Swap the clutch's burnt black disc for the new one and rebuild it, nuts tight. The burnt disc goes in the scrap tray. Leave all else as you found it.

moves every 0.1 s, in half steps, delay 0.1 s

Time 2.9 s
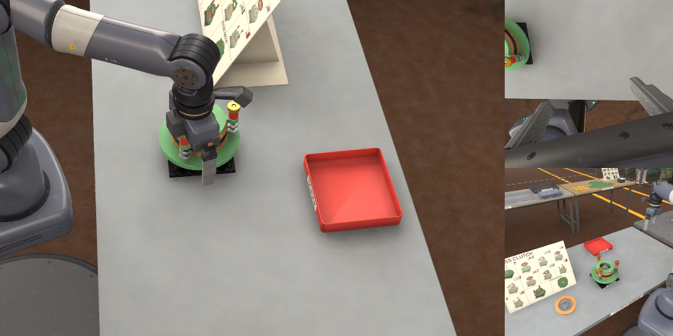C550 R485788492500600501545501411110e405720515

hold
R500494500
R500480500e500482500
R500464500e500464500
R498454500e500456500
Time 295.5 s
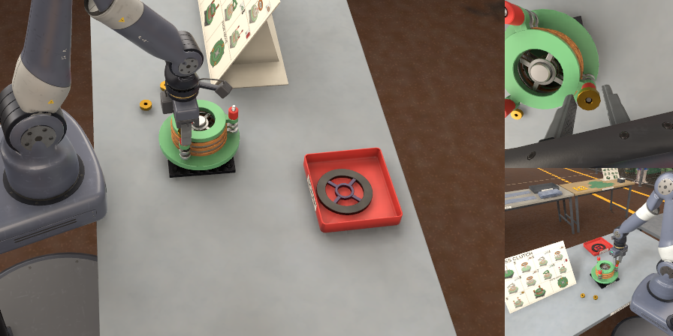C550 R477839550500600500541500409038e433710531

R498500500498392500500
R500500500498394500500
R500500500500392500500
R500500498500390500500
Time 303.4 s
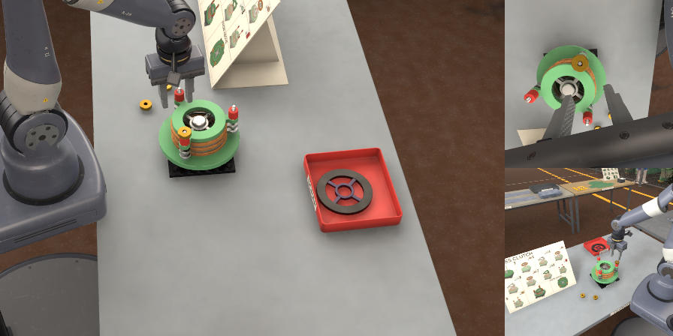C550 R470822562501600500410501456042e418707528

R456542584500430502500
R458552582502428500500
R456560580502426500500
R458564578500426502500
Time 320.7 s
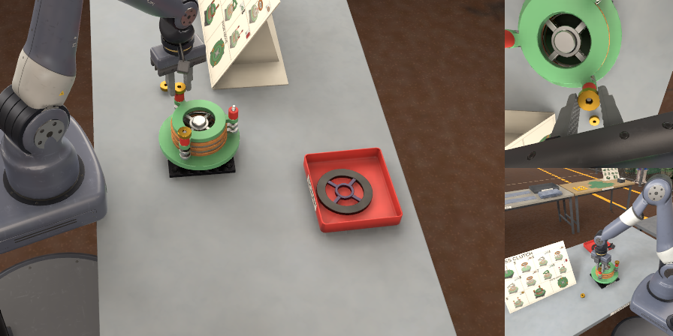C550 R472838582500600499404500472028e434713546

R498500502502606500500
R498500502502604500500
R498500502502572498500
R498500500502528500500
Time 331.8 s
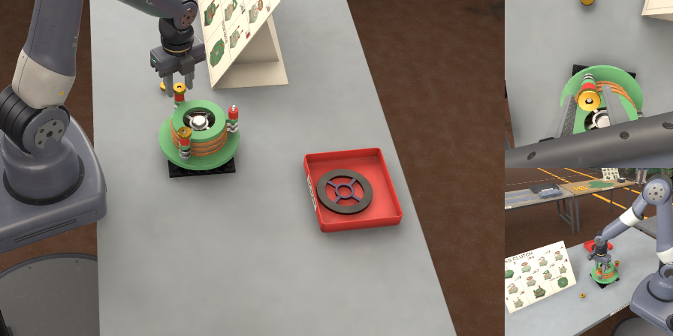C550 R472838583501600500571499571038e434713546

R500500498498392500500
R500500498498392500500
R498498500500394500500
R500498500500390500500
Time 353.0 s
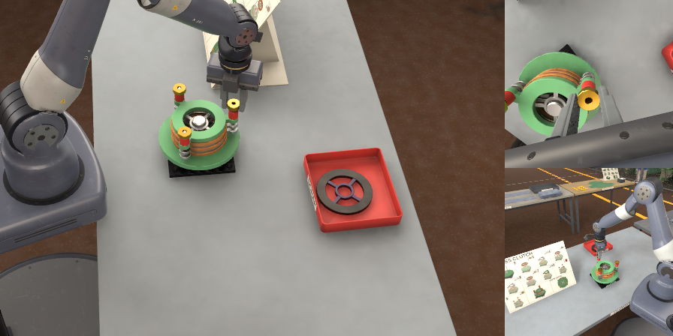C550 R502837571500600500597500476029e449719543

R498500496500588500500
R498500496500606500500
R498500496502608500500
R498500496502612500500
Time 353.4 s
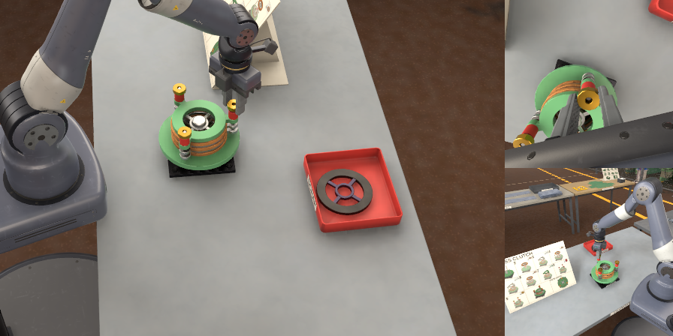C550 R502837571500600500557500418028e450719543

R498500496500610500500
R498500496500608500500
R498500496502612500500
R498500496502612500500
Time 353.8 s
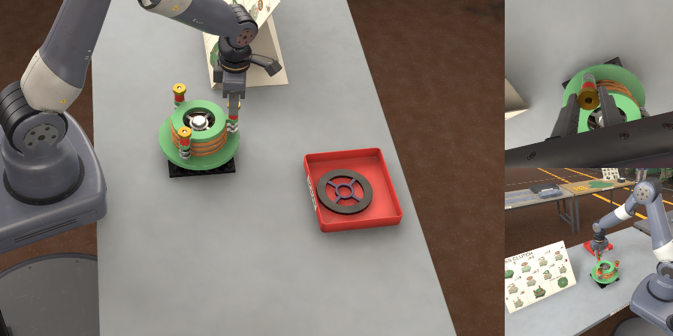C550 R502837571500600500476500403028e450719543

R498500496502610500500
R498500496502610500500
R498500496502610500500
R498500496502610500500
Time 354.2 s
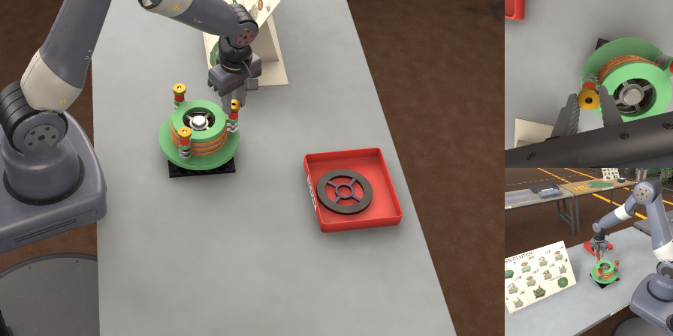C550 R502837571500600500408500461028e450719543

R498500496502608498500
R498500494500610498500
R498500494500612500500
R498500494500612500500
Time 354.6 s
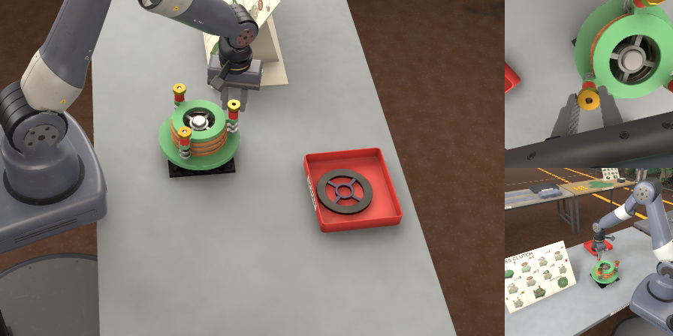C550 R503837571500600500406500533028e450719543

R498500494500602500500
R496500496500564500500
R496500496500522500500
hold
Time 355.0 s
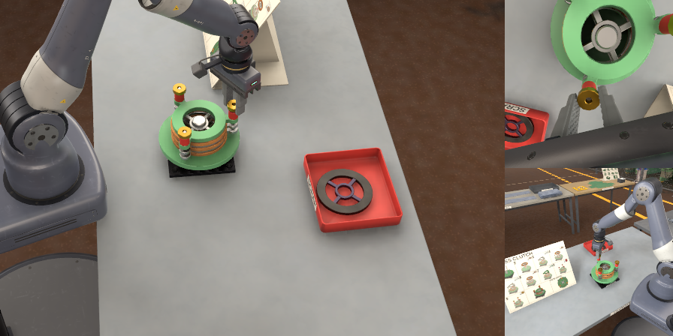C550 R503838571500600500432500573028e450719543

hold
R498498498
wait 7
R498498498500500500510
hold
hold
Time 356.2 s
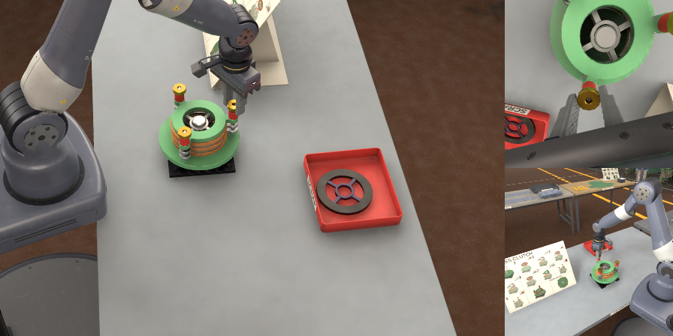C550 R502837571500600500432500574039e450719543

hold
hold
R500500498500472500500
R498500496500428500500
R498500496500400500500
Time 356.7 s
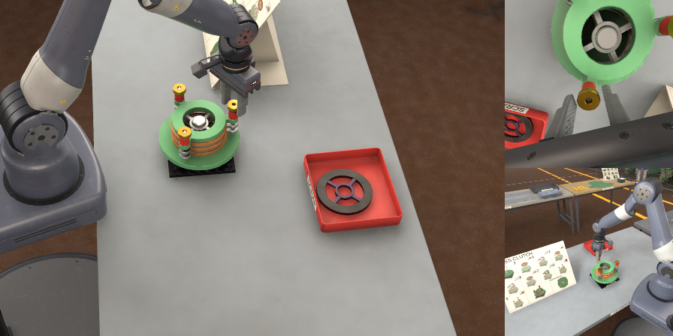C550 R502838571500600500421500561038e450719543

R500500498500394500500
R500500498500392500500
R498498498500394500500
R498498500498394500500
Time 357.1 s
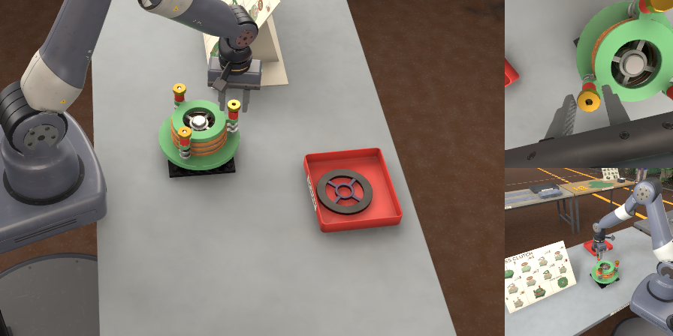C550 R502838570500600500403500475038e450719542

R500498500498392500500
R500498498500392500500
R500498498500390500500
R498500498500392500500
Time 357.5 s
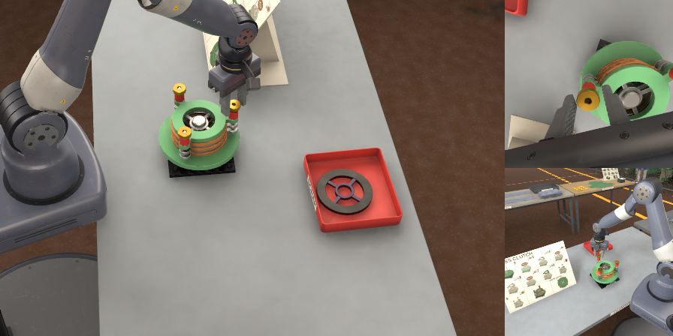C550 R502837570500600500444500417038e449719543

R498500500500392500500
R500498498498392500500
R500498498498392500500
R500500500500392500500
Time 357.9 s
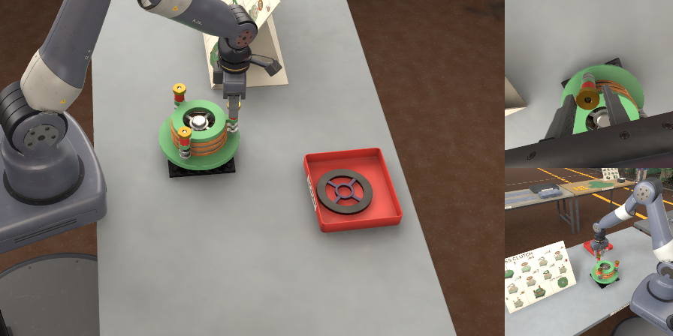C550 R502837570500600500532500405038e450719543

R498500500500392500500
R498498498498394500500
R500498498498390500500
R500498498500392500500
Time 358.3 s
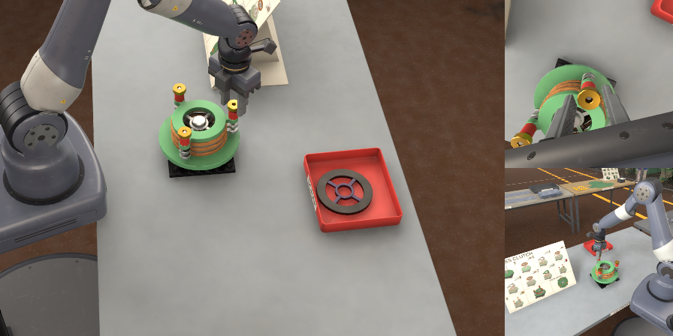C550 R502837571500600500587500450038e450719543

R500498498500394500500
R498498500498392500500
R498500500498392500500
R500500498500392500500
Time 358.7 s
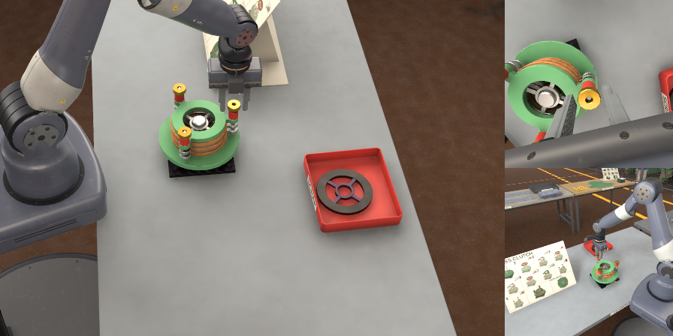C550 R502837571500600500596500529038e450719543

R500498498500392500500
R500498498500394500500
R500498500500392500500
R500498498498392500500
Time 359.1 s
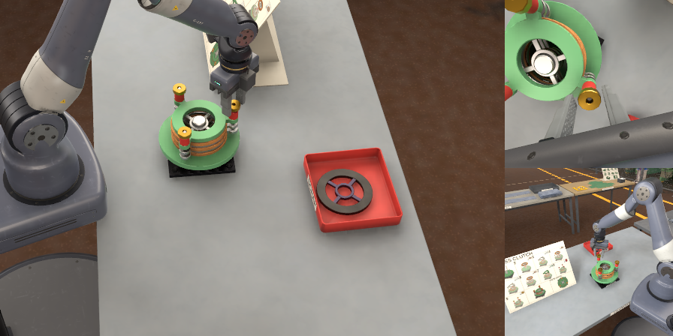C550 R502837571500600500544500590038e450719543

R498500498498392500500
R498500500500420500500
R498498500500464500500
R500498498
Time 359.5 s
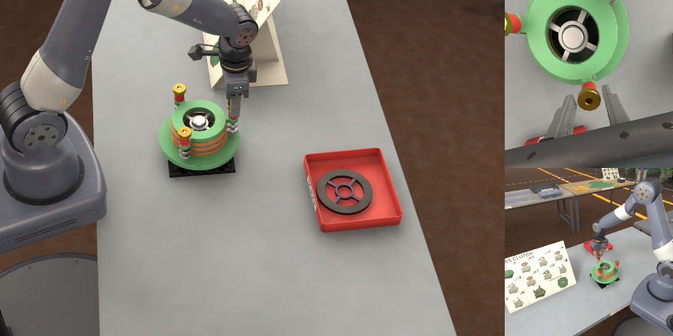C550 R502837571500600500479500598038e450719543

R500498498502500500462
hold
hold
hold
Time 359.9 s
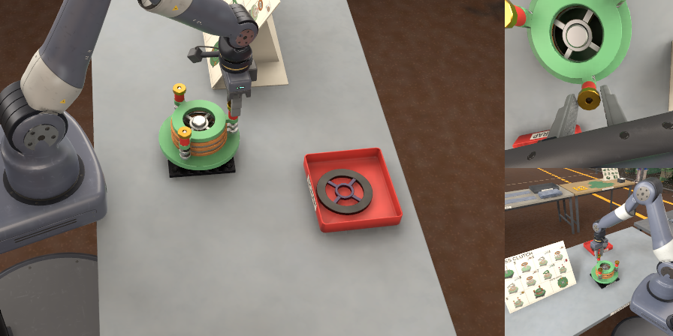C550 R502837571500600501478499598029e449719543

hold
R500500498500528500500
R500500498500572500500
R500500498500600500500
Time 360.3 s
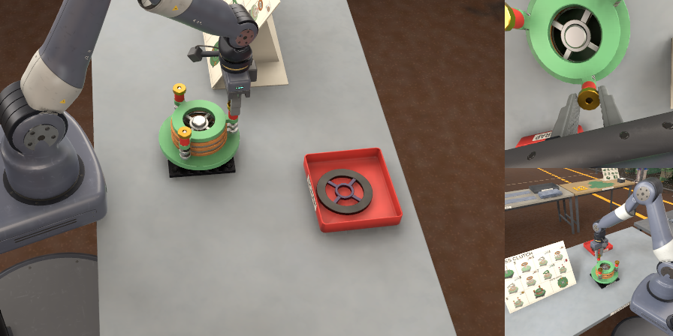C550 R502837571500600500494500600028e450719543

R500500498500608500500
R498500498500608500500
R498500498500608500500
R498500498502608500500
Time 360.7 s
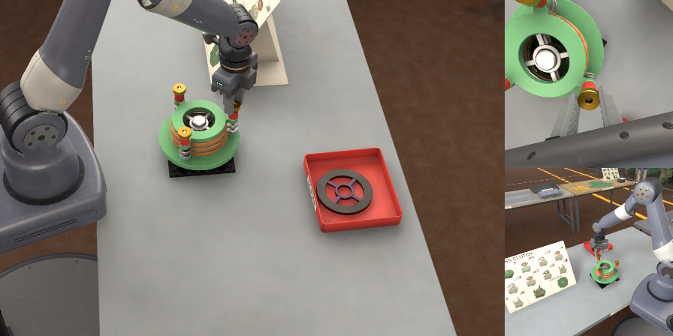C550 R502837571500600500569500573028e450719543

R498500498502608500500
R498500498502610500500
R498500498500608500500
R498500498500608500500
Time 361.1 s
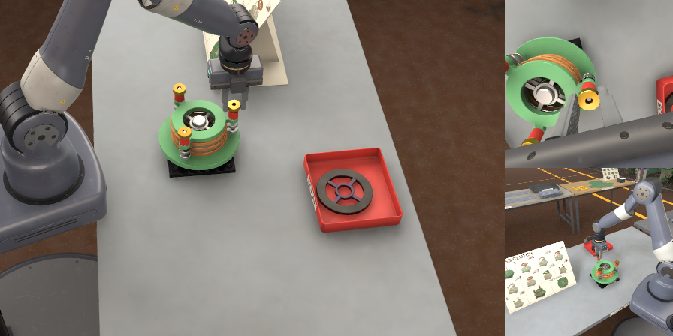C550 R502837571500600500600500500028e450719543

R498500498502610498500
R498500498502608498500
R498500498500610500500
R498500498500606500500
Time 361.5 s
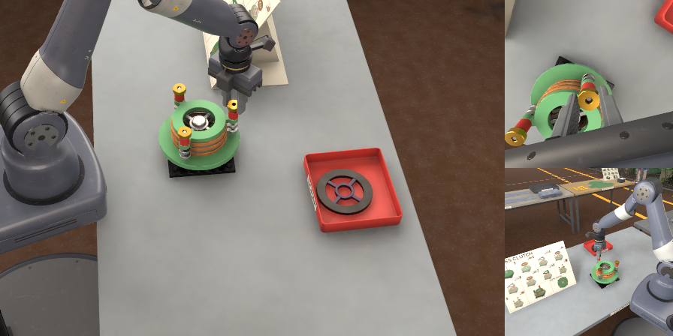C550 R503837571500600500568500427028e450719543

R498500498502610500500
R496500498502610500500
R496500498502610500500
R496500498502608500500
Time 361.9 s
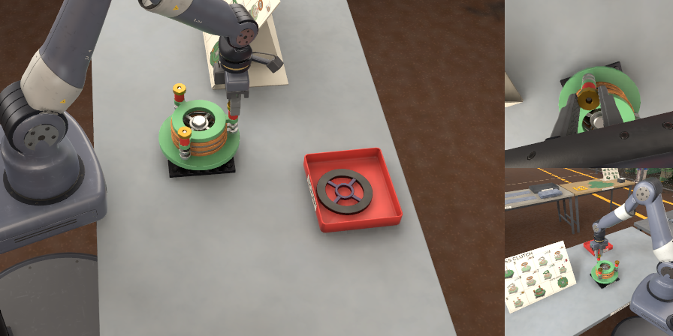C550 R503837571500600500491500400028e450719543

R496500498502608500500
R496500498502606500500
R498500498502608500500
R498500500502606500500
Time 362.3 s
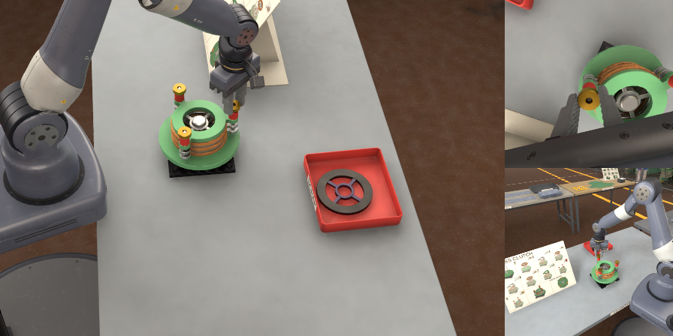C550 R503837571500600499421500438028e450719543

R498500500502608498500
R498500500502606498500
R498500500502608498500
R498500500502606498500
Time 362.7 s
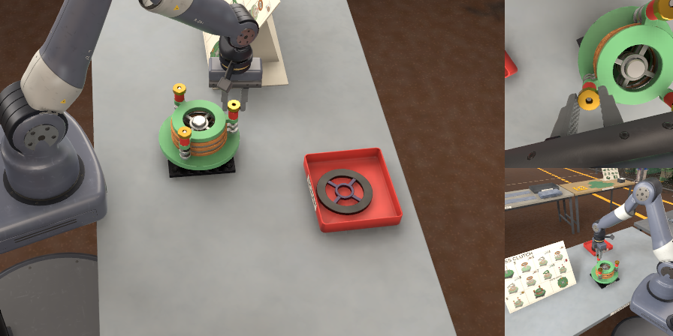C550 R502837571500600499401500516028e450719543

R498500500502608498500
R498500500502582498500
R498500500502536498500
hold
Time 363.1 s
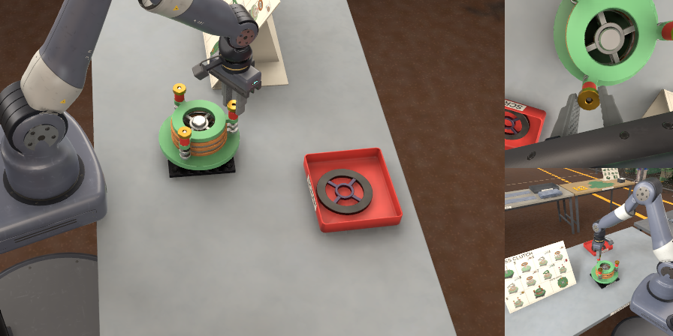C550 R502837571500600500432500573028e450719543

R498500500500500500500
hold
R498500500500500500510
hold
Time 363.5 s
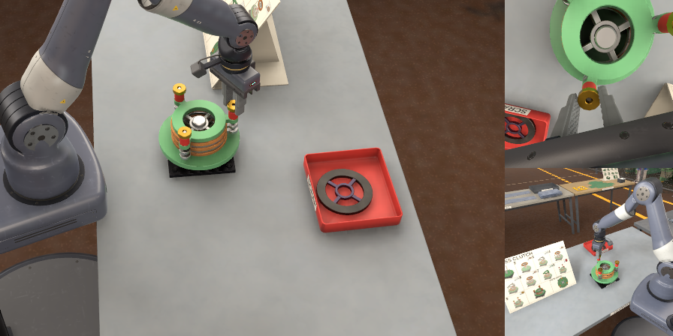C550 R502838571500600500433500574034e450719543

R500500498
hold
hold
R500498500500470500500
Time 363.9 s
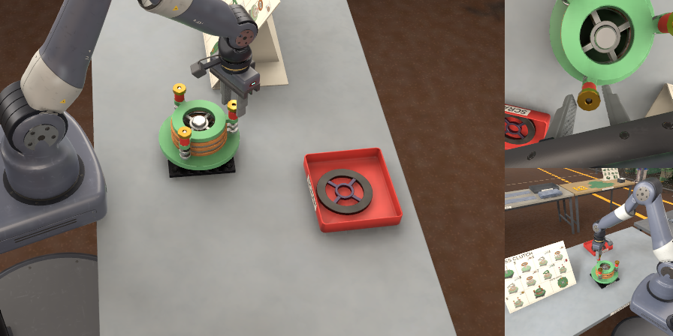C550 R502838571500600500433500574038e450719543

R500498500500426500500
R498498498500400500500
R498500498500394500500
R500500498500392500500
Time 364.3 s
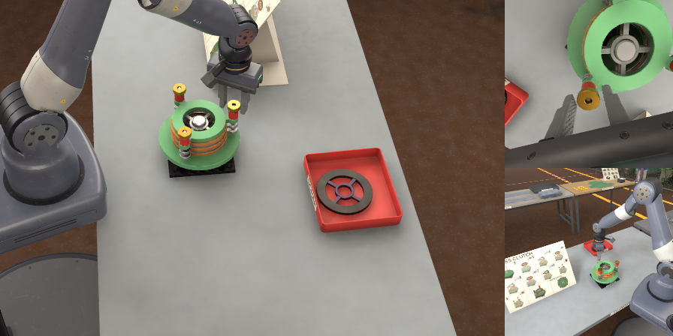C550 R502838571500600500401500516038e450719543

R500500498498392500500
R500498498498390500500
R498498500500390500500
R498498498500392500500
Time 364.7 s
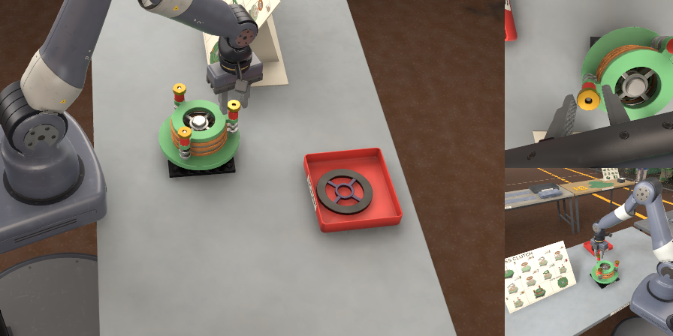C550 R502838571500600500421500438038e450719543

R500500498500394500500
R500500498498392500500
R500498498498392500500
R498498500500392500500
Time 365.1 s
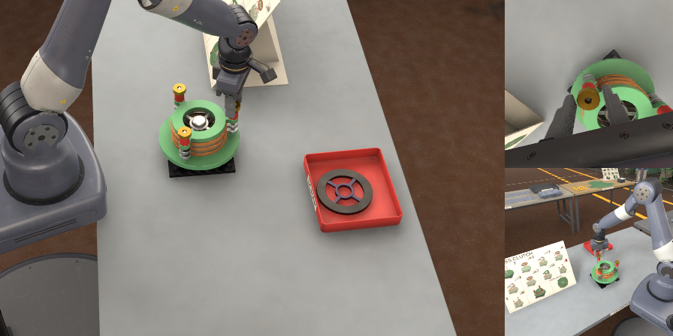C550 R502838571500600500492500400038e450719543

R498498498500392500500
R500500498498392500500
R500500498498392500500
R500500500500392500500
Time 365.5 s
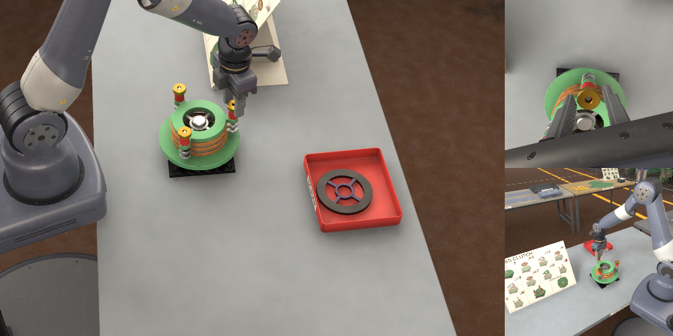C550 R502838571500600500568500426038e450719543

R498498498500392500500
R498498498498392500500
R500498498498392500500
R500500500500394500500
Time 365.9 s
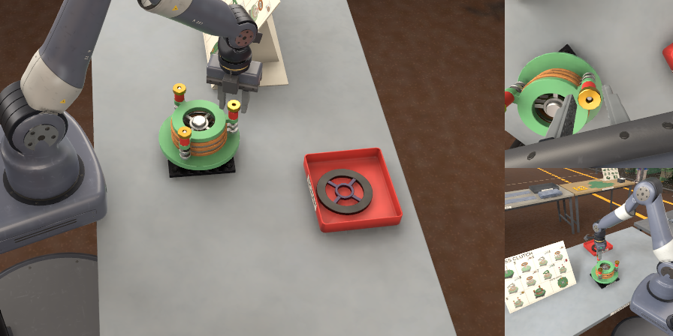C550 R502838571500600500600500499038e450719543

R500500498500392500500
R498500498498390500500
R498498498498392500500
R500498500500392500500
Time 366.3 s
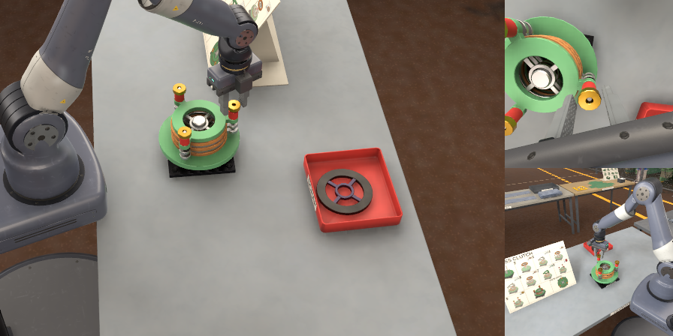C550 R502838571500600500569500573038e450719543

R500498498500392500500
R500500498500390500500
R498500498500390500500
R498498498500420500500
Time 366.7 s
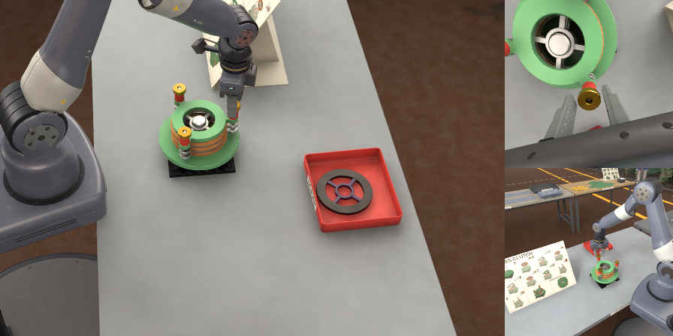C550 R502838571500600500494500600038e450719543

R500498498500464500500
hold
R500500500500500500462
hold
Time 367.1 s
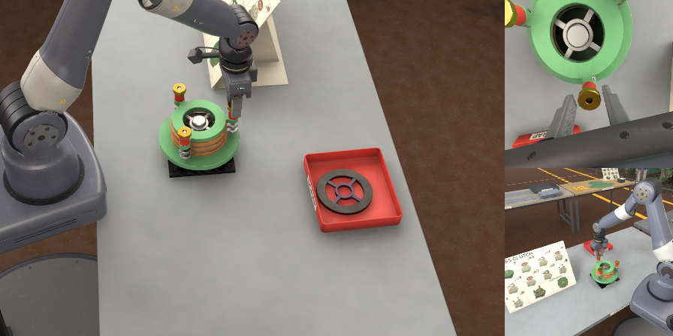C550 R502838571500600500478500597031e450719543

hold
R498498498
hold
R498498498500530500500
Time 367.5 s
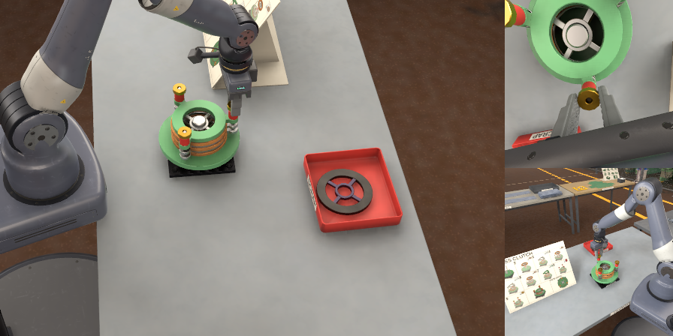C550 R502838571500600500478500597028e450719543

R498498498500574500500
R498498498500600500500
R498498498500608500500
R498498498502608498500
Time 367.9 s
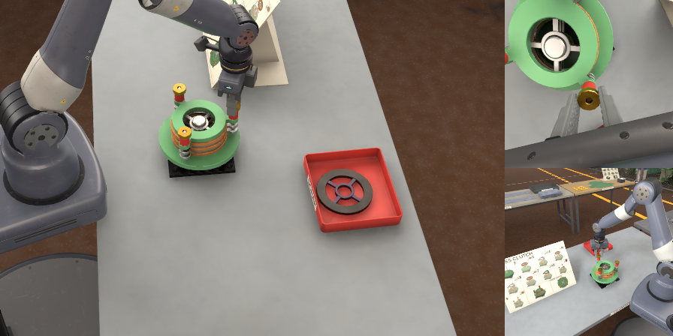C550 R502838571500600500543500590028e450719543

R498498498502608498500
R498498498502610500500
R498498498502608500500
R498498498502608500500
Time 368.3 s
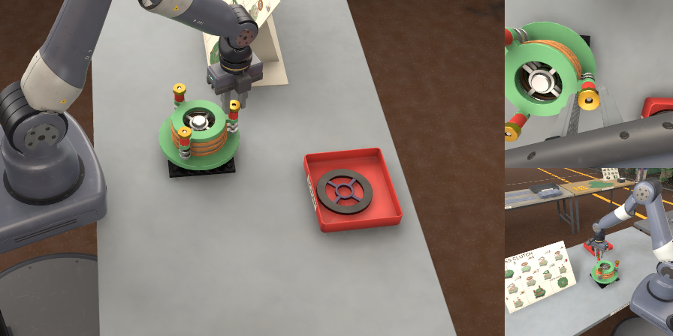C550 R502838571500600500596500529028e450719543

R498498498502608500500
R498498498502608500500
R498498498502608500500
R498498498502608500500
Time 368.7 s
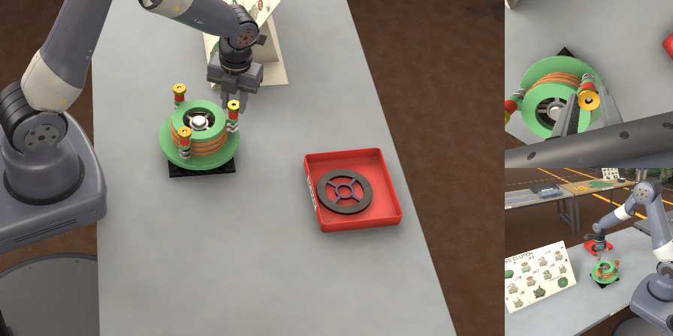C550 R502838571500600500587500450028e450719543

R498498498502608500500
R498498498500606500500
R498498498500610500500
R498498498502608498500
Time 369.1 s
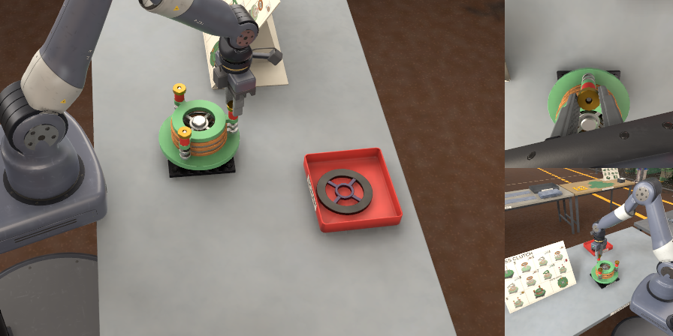C550 R503838571500600500522500402028e450719543

R498498498502606498500
R498500498502608500500
R498500498502608500500
R498500498502608500500
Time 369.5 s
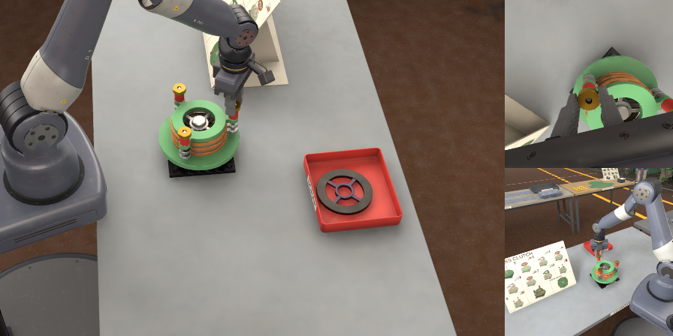C550 R503838571500600500444500417028e450719543

R498500498502610500500
R498500498502606500500
R498500498502606498500
R498500498502606498500
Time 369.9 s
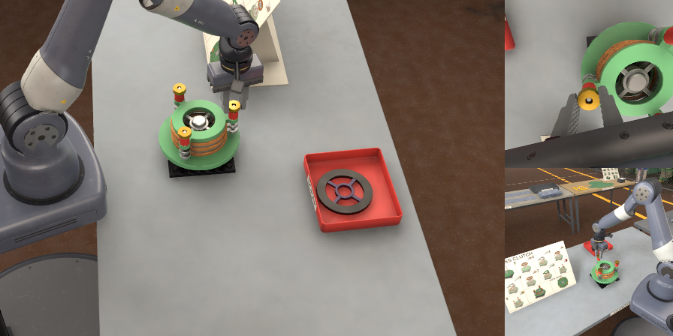C550 R502838571500600500401500484028e450719543

R498500498502610498500
R498500498502608498500
R498500498502606498500
R498500498500580500500
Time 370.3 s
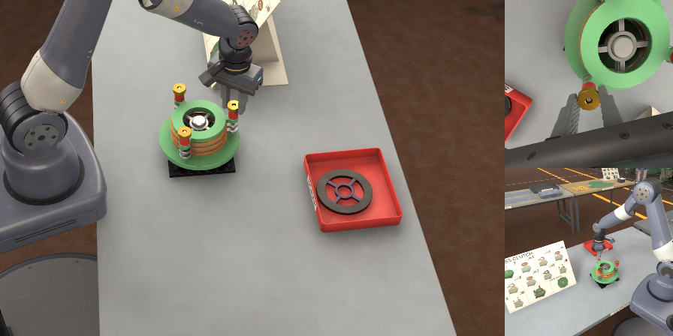C550 R502838571500600500421500562028e450719543

R498498498500536500500
hold
hold
R498498498500500500510
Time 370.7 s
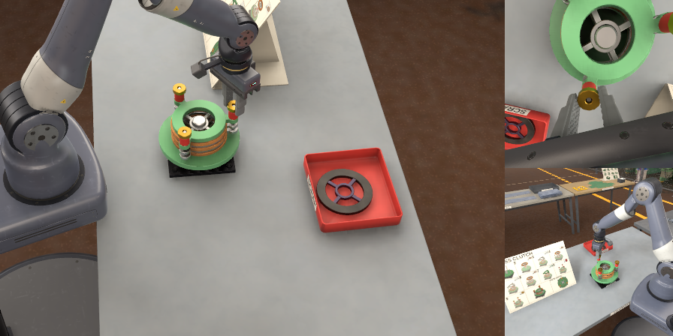C550 R502838571500600500432500574028e450719543

hold
hold
hold
R500500500500490500500
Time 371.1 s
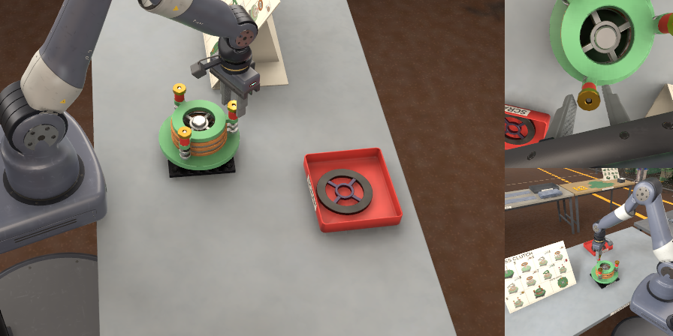C550 R502838571500600500432500574038e450719543

R500500500500450500500
R500500498500410500500
R500498498500394500500
R498498498500392500500
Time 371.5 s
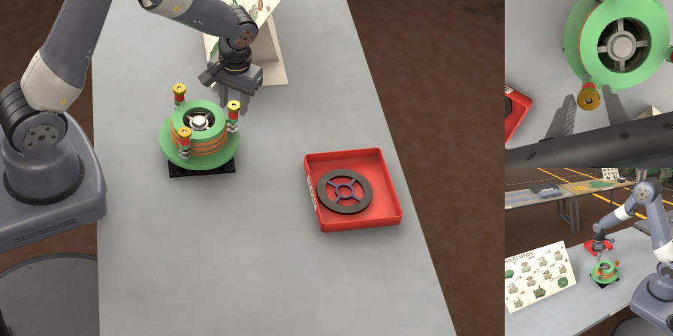C550 R502838571500600500404500527038e450719543

R498498498500390500500
R500500498498392500500
R500500498498392500500
R498500500500392500500
